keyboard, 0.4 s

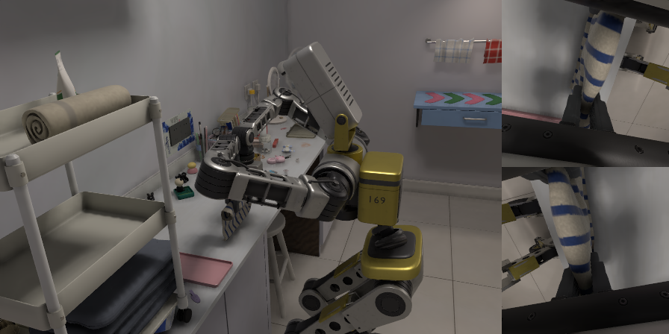R -51 632 1316, 0 100 0, -93 0 37, 16. L -91 624 1217, 0 100 1, 93 1 -38, 13. Base. Camera 1492, -2 37 93, 100 6 0

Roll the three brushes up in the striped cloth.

R> a7 f10 w3 e1 j1 x5 L> a7 f11 w3 k1 x2
